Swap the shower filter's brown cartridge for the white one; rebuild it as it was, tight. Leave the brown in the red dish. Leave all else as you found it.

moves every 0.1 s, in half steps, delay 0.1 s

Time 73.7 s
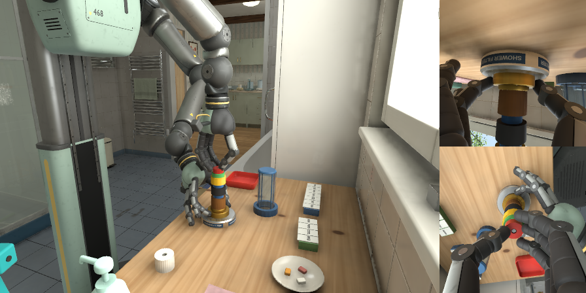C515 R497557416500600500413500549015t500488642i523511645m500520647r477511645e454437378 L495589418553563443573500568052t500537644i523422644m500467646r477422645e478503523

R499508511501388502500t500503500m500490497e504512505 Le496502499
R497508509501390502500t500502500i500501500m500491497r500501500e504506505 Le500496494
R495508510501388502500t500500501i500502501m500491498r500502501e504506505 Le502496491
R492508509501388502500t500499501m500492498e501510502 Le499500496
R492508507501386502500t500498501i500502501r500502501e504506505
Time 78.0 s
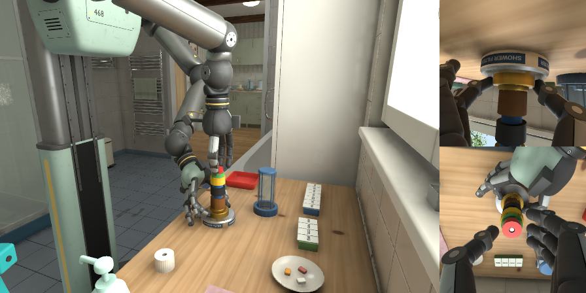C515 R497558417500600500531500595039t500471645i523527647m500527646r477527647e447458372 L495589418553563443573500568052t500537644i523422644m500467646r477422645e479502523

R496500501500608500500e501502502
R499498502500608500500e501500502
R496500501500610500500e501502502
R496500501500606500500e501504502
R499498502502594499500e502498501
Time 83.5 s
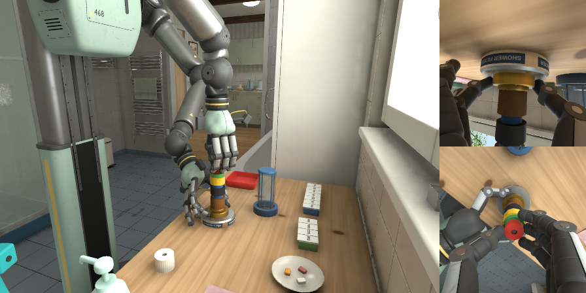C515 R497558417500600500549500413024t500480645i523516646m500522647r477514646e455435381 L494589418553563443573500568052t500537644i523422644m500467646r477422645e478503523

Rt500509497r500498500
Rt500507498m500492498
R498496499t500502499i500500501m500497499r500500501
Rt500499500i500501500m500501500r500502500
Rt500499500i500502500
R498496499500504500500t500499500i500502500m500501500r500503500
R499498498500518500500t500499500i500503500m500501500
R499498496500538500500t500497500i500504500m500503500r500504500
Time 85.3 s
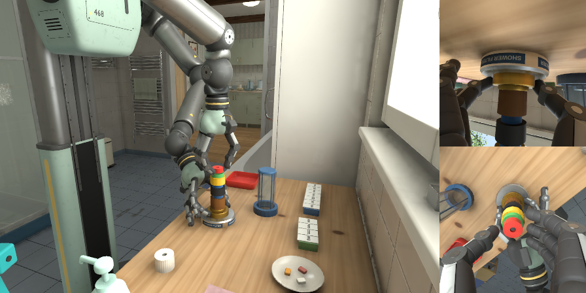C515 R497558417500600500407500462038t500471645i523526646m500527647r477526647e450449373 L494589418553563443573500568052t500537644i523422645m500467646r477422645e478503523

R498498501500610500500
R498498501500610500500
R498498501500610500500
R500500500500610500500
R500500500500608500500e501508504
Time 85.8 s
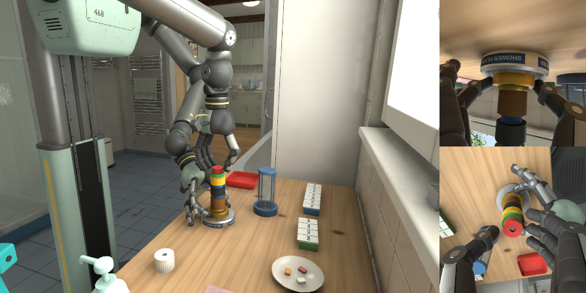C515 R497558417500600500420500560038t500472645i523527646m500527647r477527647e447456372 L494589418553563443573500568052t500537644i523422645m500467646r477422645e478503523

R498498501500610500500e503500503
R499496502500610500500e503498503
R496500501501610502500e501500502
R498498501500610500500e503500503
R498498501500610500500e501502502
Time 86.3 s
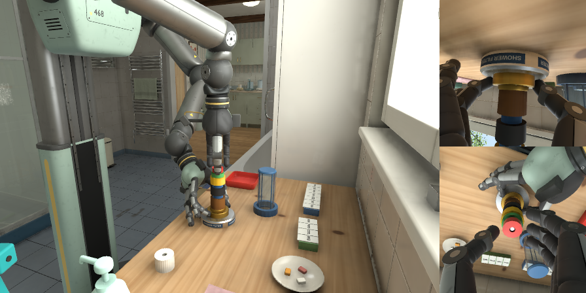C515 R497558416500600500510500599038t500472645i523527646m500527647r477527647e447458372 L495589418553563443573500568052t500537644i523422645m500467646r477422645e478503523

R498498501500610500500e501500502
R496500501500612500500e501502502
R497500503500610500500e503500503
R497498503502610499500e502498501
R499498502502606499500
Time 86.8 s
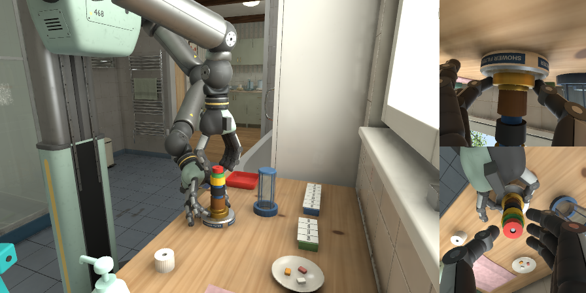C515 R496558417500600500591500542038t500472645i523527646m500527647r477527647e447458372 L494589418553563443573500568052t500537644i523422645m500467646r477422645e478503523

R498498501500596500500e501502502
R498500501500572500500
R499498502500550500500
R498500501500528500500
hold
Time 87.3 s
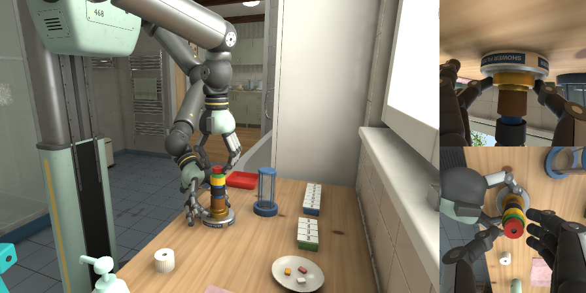C515 R496558417500600500595500470038t500472645i523527646m500527647r477527647e446459371 L495589418553563443573500568052t500537644i523422645m500467646r477422645e478503523

R498498501
hold
Rt500502500i500499500m500498500r500498500
R499500502t500506500i500495500m500495500r500495500
R499502502i500492500m500491500
Rt500506500i500495500m500495500r500495500
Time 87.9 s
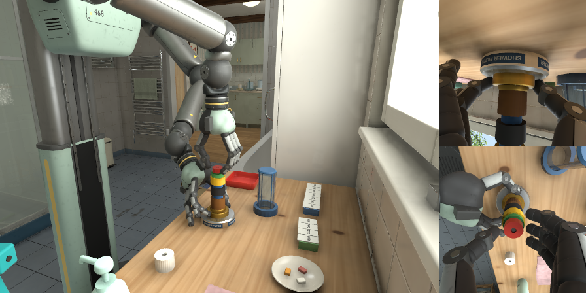C515 R496558417500600500593500462035t500473645i523526646m500526647r477525647e446459371 L495589418553563443573500568052t500537644i523422645m500467646r477422645e478503523

Rt500506500i500495500m500495500r500495500
Ri500496500m500501500r500495500
R496498501500496500500t500505498i500498499m500497499r500498499
R498498501500482500500t500514494i500494498m500491497r500495498e507490504
R498500501500462500500t500522489i500490496m500485495r500491496
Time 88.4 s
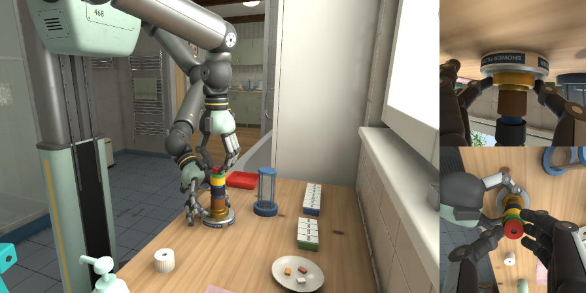C515 R496558417500600500593500463026t500479645i523519646m500523647r477519647e446459371 L495589418553563443573500568052t500537644i523422645m500467646r477422645e478503523

R500498500500436500500t500520490m500485495
R501496498500414500500t500520491i500492498m500482495r500492498
R501496498500400500500i500496499r500496499e512472507
R502496499500392500500t500518493i500498500r500498500
R504498501499392498500t500516493
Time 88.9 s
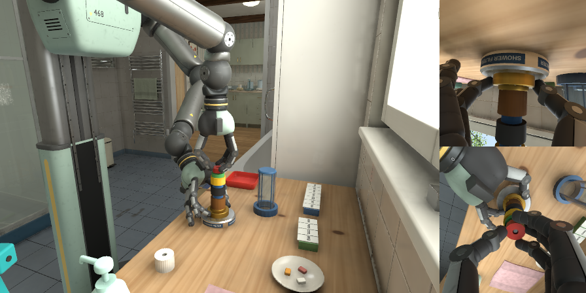C515 R496558417500600500596500527022t500484643i523508643m500524647r477509643e448454372 L495589418553563443573500568052t500537644i523422645m500467646r477422645e478503523

R502498501499390498500t500514495i500502501m500483495r500501501e514470511
R503496503500388500500t500512495i500503501m500486496r500503501
R503498503500388500500t500510497i500504502m500487497
R503498503500388500500t500508497i500504501m500488497r500504501
R502498506500388500500i500503501m500487496r500503501e516466520
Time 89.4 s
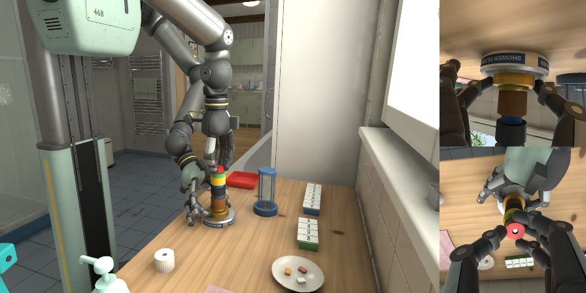C515 R496558416500600500537500593023t500483644i523509643m500523647r477510643e450447373 L495589418553563443573500568052t500537644i523422645m500467646r477422645e478503523

R502498506500388500500t500507497m500488497
R502498506499390498500i500502501r500502501
R500498506499388498500t500510497i500500501m500488497r500500501
R499498504500390500500t500511496e510486514
R500498506500388500500t500512496i500499500m500488497r500499500e507494510
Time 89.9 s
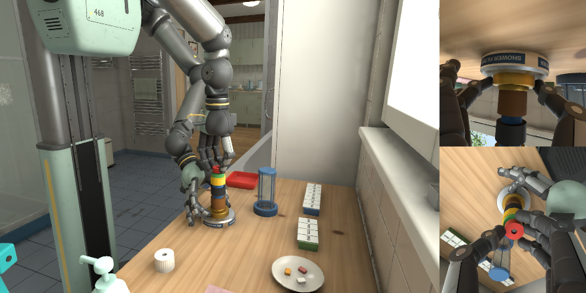C515 R497558416500600500431500573023t500481645i523513645m500522647r477513645e454438377 L495589418553563443573500568052t500537644i523422645m500467646r477422645e478503523

R498498507500388500500t500511496e507496508
R497498505500386500500t500509497m500490498e504500505
R497498505500390500500t500508498i500501500r500501500e501506502 Le503498495
R495498506500388500500t500507498m500491497e503502503
R495500506500390500500t500506498i500502500m500491497r500502500e501502504 Le499498496
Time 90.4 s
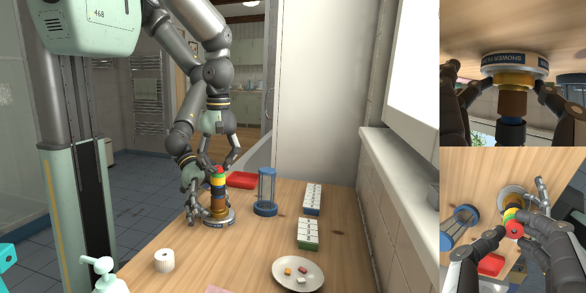C515 R497558416500600500403500477023t500481645i523512645m500522647r477513645e454437379 L495589418553563443573500568052t500537644i523422645m500467646r477422645e479503523

R495500504500390500500t500505498e502506501
R495498504500388500500i500502501m500492498r500502501e502502501
R495498504500390500500t500506498i500501500m500490497e502502501
R494500502500390500500t500509497i500499500m500489497r500499500e499506498 Le498504501
R494498502500398500500e500502500 Le498502499
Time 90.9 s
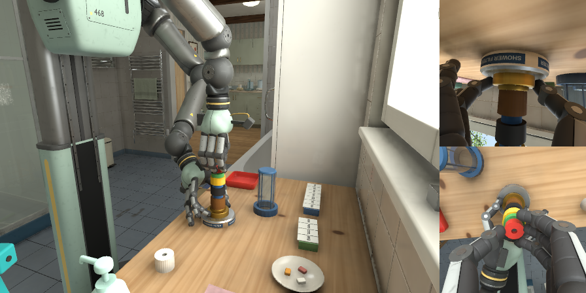C515 R497558417500600500460500408024t500481645i523514646m500522647r477515645e455437379 L495589418553563443573500568052t500537644i523422645m500467646r477422645e479502523

R494498502500406500500
R496500499500424500500
R496498499500446500500t500507498m500490497
R496498499500472500500t500506498i500501500r500501500
R498500499500492500500
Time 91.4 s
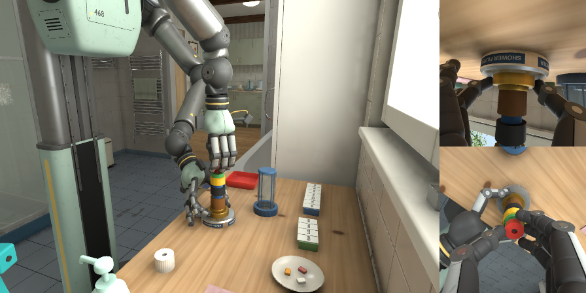C515 R497558417500600500545500411023t500481645i523513645m500522647r477514645e455434380 L495589418553563443573500568052t500537644i523422645m500467646r477422645e479502523

Rm500491497
Rt500505498m500490497
Rt500505499m500492498
R498498501t500502500m500497500
R496496501t500499500m500501500
Ri500501500r500501500
R498498499500502500500m500501500
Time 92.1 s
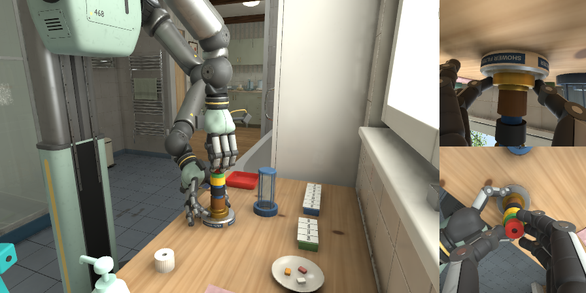C515 R497557417500600500548500412026t500480645i523514645m500524648r477515645e455434380 L495589418553563443573500568052t500537644i523422645m500467646r477422645e479502523

R499498498500518500500t500499500i500502500r500502500
R501498498500540500500t500497500i500504500m500503500r500504500
R499498498500564500500t500492499i500509500m500506499r500508500
R500498500500584500500t500490499i500510501r500509501
R498500501500598500500t500493499i500509501m500503499r500508501
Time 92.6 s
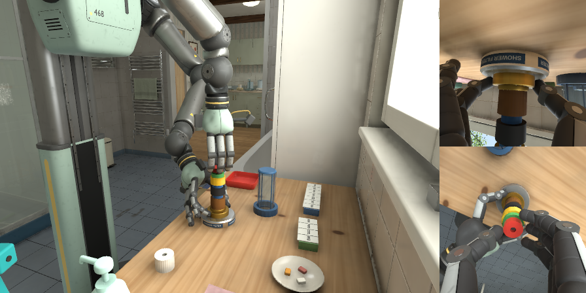C515 R497557417500600500513500401034t500476645i523520645m500527647r477520645e454436379 L495589418553563443573500568052t500537644i523422645m500467646r477422645e479502523

R498498501500606500500t500497500m500499500
R498498501500610500500
R499498502500610500500
R499500502500610500500
R500500500500610500500
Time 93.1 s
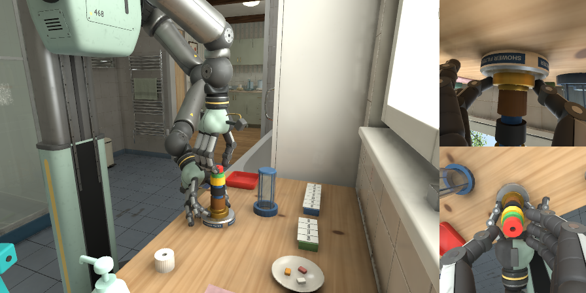C515 R497557417500600500423500436039t500471645i523526646m500528647r477526646e451445374 L495589418553563443573500568052t500537644i523422645m500467646r477422645e479502523

R500498500500608500500e495524497
R499498502500608500500
R499498502500610500500
R498500501500610500500
R498500501500608500500
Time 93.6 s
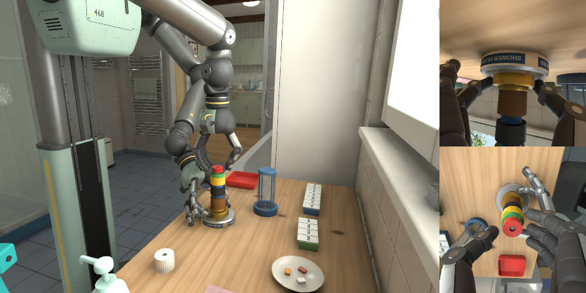C515 R497557417500600501406500533039t500471645i523526646m500527647r477526646e448453372 L495589418553563443573500568052t500537644i523422645m500467646r477422645e479502523

R498498501500610500500
R498498501500610500500e499510502
R498500501500608500500e503498503
R500498500500608500500e506496505
R498498501500612500500e503502503
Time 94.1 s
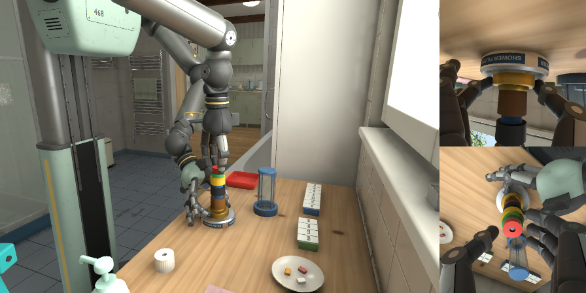C515 R497557416500600500480500598039t500471645i523526646m500527647r477526646e447457371 L495589418553563443573500568052t500537644i523422645m500467646r477422645e479502523

R499498502500610500500e504502505
R496500501500610500500e501502502
R496498501500610500500e503498503
R496498501500610500500e501502502
R499498502502610499500e503500503
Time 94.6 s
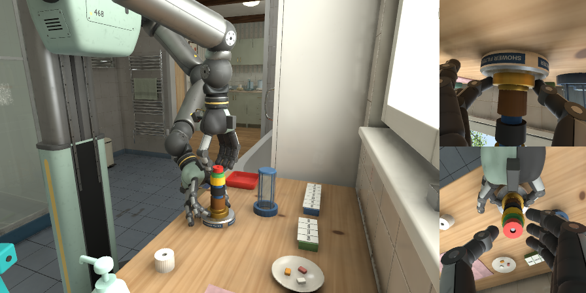C515 R496557417500600500573500568039t500471645i523526646m500527647r477526646e447457372 L495589418553563443573500568052t500537644i523422645m500467646r477422645e479502523

R498500501502610499500e500502500
R498498501500604500500
R496498501500596500500e503500503
R499498502500576500500
R501498502500550500500
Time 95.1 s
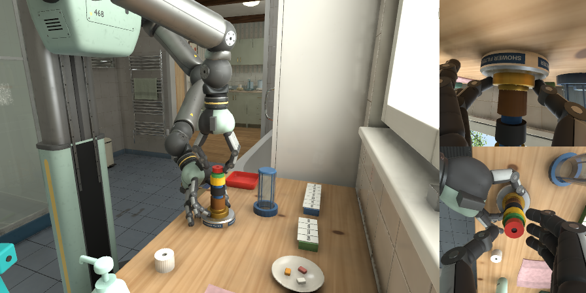C515 R496557417500600500598500479039t500471645i523526646m500527647r477526646e446458371 L495589418553563443573500568052t500537644i523422645m500467646r477422645e479502523

R496500501500528500500
hold
hold
hold
R500502500t500503500i500497500m500496500r500497500
Rt500507500i500494500m500495500r500496500
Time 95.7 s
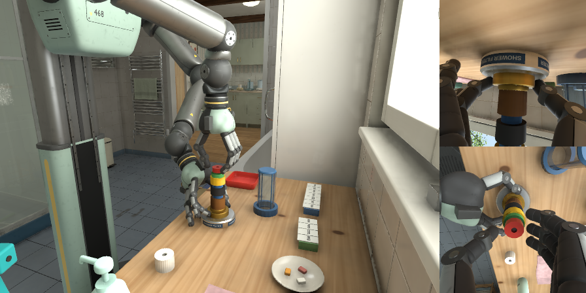C515 R496557417500600500593500462039t500471645i523526646m500527647r477526646e446459371 L495589418553563443573500568052t500537644i523422645m500467646r477422645e479502523

Rt500510500i500491500m500495500r500496500
Rt500504500i500496500m500495500r500496500
Rt500505500i500496500m500495500r500496500
R499500502500496500500t500503500i500497500m500495500r500496500
R498500501500482500500t500501500i500501500m500499499r500499500
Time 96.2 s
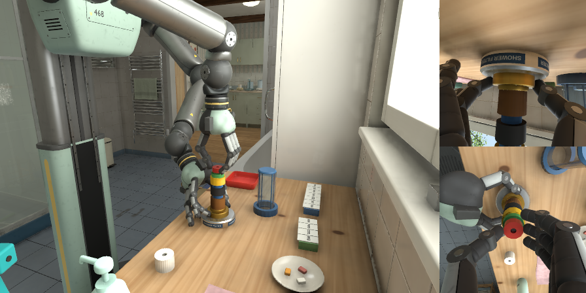C515 R496558417500600500593500463026t500478645i523520646m500522647r477522646e446459371 L495589418553563443573500568052t500537644i523422645m500467646r477422645e479502523

R498498501500462500500t500509497i500497499m500494498r500497499e507486504
R498498501500436500500t500519492i500492497m500489496r500492497
R498498501500414500500t500525488i500488496m500485495r500489496
R500498500500402500500t500522489
R502498499500392500500t500520491i500493498m500482494r500494498e510470505
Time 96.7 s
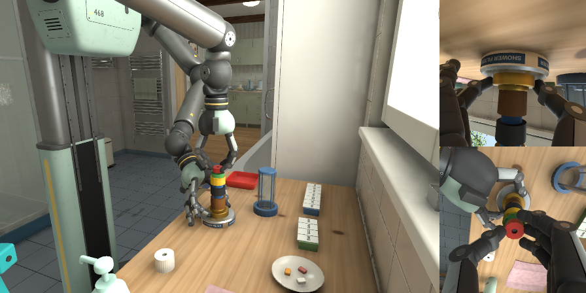C515 R496558416500600500600500508022t500483644i523512644m500522647r477513644e447456372 L495589418553563443573500568052t500537644i523422645m500467646r477422645e479502523

R502498501500390500500t500517493i500497500r500498500
R503496503500390500500t500515494i500500501m500482495r500500501
R503496503500390500500t500513495i500502501m500485496r500502501e514468512
R501498504500388500500t500511496i500503501m500487497r500503501
R501498504500388500500t500509497i500504501m500488497r500504501
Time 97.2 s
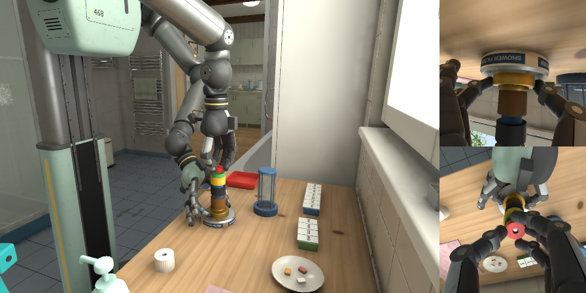C515 R496558416500600500555500583022t500484644i523507643m500523647r477509643e450448373 L495589418553563443573500568052t500537644i523422645m500467646r477422645e479502523

R501498504500390500500t500507498i500504502m500489498r500504502e516466520
R500498506500392500500t500507498i500504501m500488497
R499498504500390500500t500507498r500502501
R499498504500388500500t500506498m500491498
R497498505500388500500t500506498i500502501m500492498r500502500e510488512
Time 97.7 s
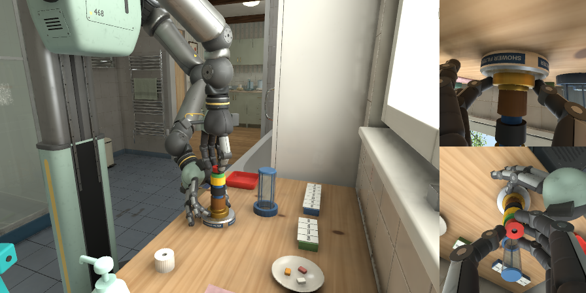C515 R497558416500600500447500585022t500482645i523512645m500522647r477513645e453439377 L495589418553563443573500568052t500537644i523422645m500467646r477422645e479502523

R497500505500388500500t500505498e504498507 Le498504501
R497500503500392500500m500491498e504500505
R497498503499390498500e502500501
R497498503499390498500t500508497e500504500
R497500503500390500500i500499499m500491497r500499500e502506501
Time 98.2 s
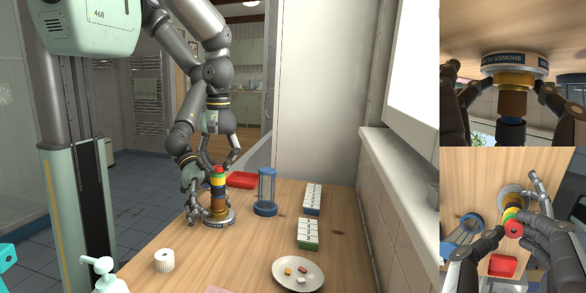C515 R497557416500600500400500498023t500481645i523514646m500521647r477515645e454437379 L495589418553563443573500568052t500537644i523422645m500467646r477422645e479503523

R497500503500388500500t500509497m500490497e502506501
R497498503500388500500e502504501
R496498501500392500500t500510497i500499500r500499500e501500504
R496500501500390500500e503502503
R496498501499390498500t500509497m500489497e499504498
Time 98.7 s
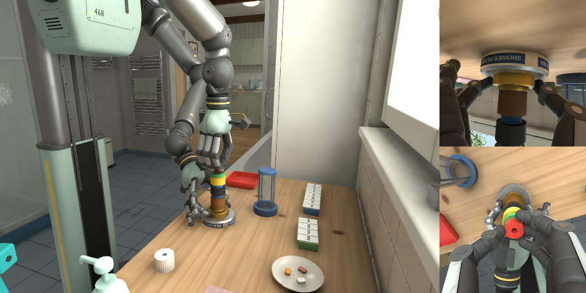C515 R497557417500600500450500413022t500481645i523513645m500521647r477514645e454437379 L495589418553563443573500568052t500537644i523422645m500467646r477422645e479502523

R496498499499396498500t500508497m500489497e500502500 Le498502501
R496500499500404500500t500507497i500501500m500491497
R498500499500426500500t500506498r500501500
R498498499500446500500m500491498
R498498499500472500500m500490497
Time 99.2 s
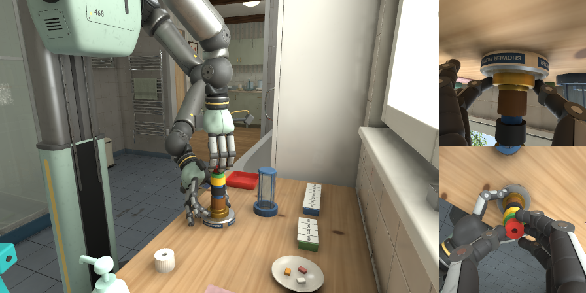C515 R497558417500600500537500407023t500482645i523513645m500522647r477514645e455435380 L495589418553563443573500568052t500537644i523422645m500467646r477422645e479503523

Rt500508497m500489497r500499500
Ri500499500
R498500501500500500500
Rt500506498m500492498
R498498501t500502499i500501500m500497499r500501500
R498496501t500499500m500501500
Ri500502500r500502500
R498498499500504500500t500499500i500502500m500501500r500502500
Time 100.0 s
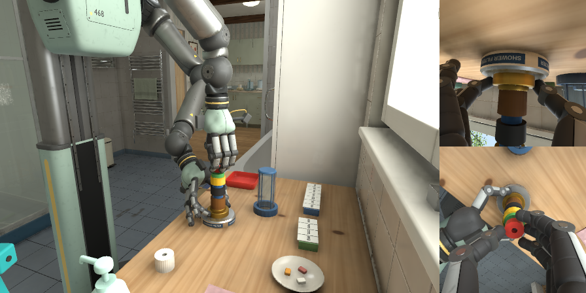C515 R497557417500600500549500413025t500480645i523513645m500523647r477514645e455434380 L495589418553563443573500568052t500537644i523422645m500467646r477422645e479503523

R499498498500518500500t500499500i500502500m500501500r500502500
R499498496500538500500t500497500i500504500m500503500r500504500
R499498498500564500500t500492500i500509501m500506500r500508501
R500498500500586500500t500491499i500510501m500505499r500509501
R498498501500600500500t500493500i500509501m500502499r500508501
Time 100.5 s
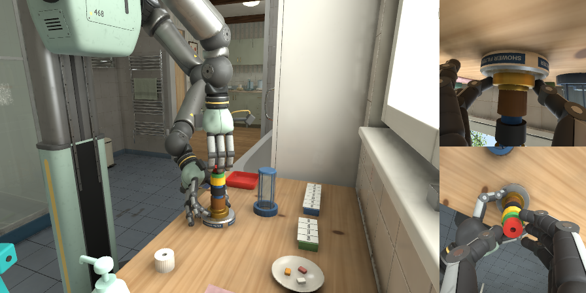C515 R497557416500600500514500401034t500476645i523519645m500527647r477520646e454436379 L495589418553563443573500568052t500537644i523422645m500467646r477422645e479503523

R498498501500606500500t500497500i500506501
R498500501500608500500m500499500
R499500502500610500500
R499498502500610500500
R498498501500612500500
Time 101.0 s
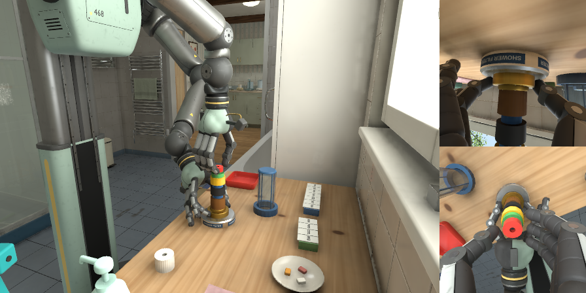C515 R497557416500600501431500428039t500471645i523526646m500528647r477526646e451445374 L495589418553563443573500568052t500537644i523422645m500467646r477422645e479503523

R498500501500608500500e495524497
R500500500500610500500
R501498502500608500500
R499498502500610500500
R498498501500610500500
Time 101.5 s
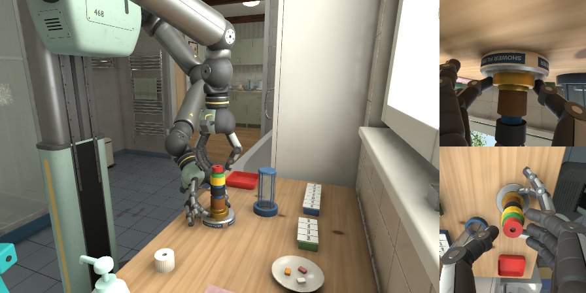C515 R497557417500600501403500523039t500471645i523526646m500527647r477526646e448452372 L495589418553563443573500568052t500537644i523422645m500467646r477422645e479503523

R498498501500610500500
R498500501501610502500e497518503
R500500500500610500500e504502505
R498498501500610500500e503500503
R496498501500610500500e502498501
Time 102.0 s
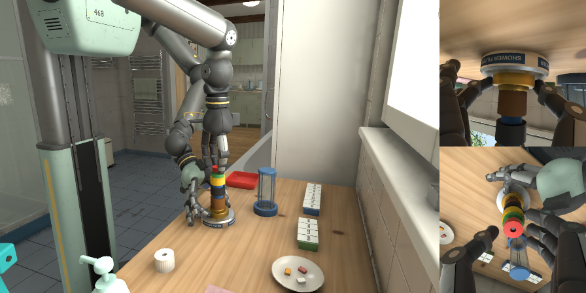C515 R497557416500600500480500598039t500471645i523526646m500527647r477526646e447458371 L494589418553563443573500568052t500537644i523422645m500467646r477422645e479502523

R498498501500610500500e501502502
R498498501500610500500e503498503
R496500501500610500500e501500502
R498498501500610500500e501502502
R498498501500610500500e501502502
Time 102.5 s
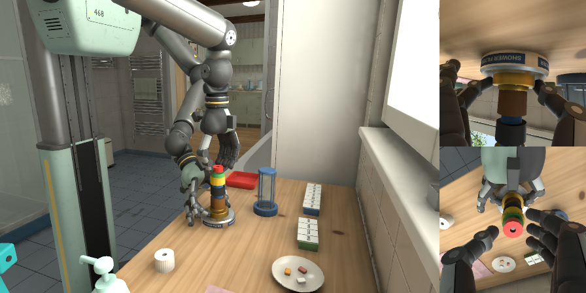C515 R497557416500600500566500575039t500471645i523526646m500527647r477526646e447457371 L494589418553563443573500568052t500537644i523422645m500467646r477422645e479503523

R499498502500608500500e503498503
R497498503502604499500
R497500503502594499500e496512499
R498500501500574500500e503496503
R499498502500552500500
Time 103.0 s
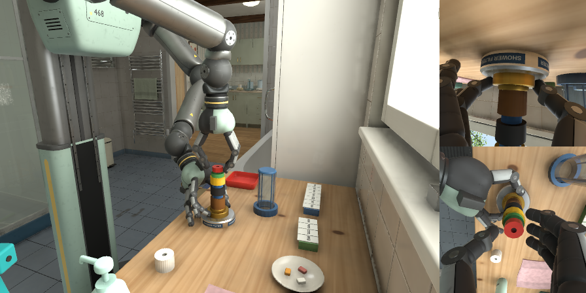C515 R496557417500600500598500479039t500471645i523526646m500527647r477526646e446459371 L494589418553563443573500568052t500537644i523422645m500467646r477422645e479503523

R499498502500526500500
R498500501500508500500
Re505494503
hold
hold
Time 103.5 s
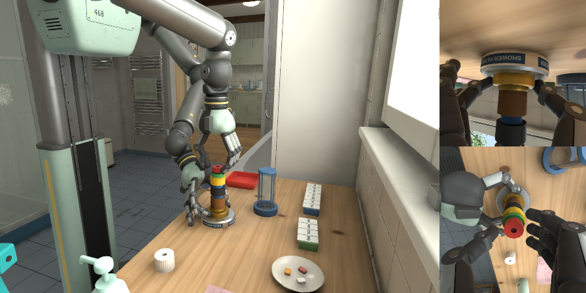C515 R496557417500600500593500462039t500471645i523526646m500527647r477526646e446458371 L494589418553563443573500568052t500537644i523422645m500467646r477422645e479503523

Rt500501500i500499500m500498500r500499500
R499500502t500505500i500495500m500495500r500496500
Rt500508500m500495500r500492500
Rt500507500i500495500m500495500r500496500
Ri500495500m500495500r500496500
R498500501500496500500t500505500i500495500m500495500r500496500
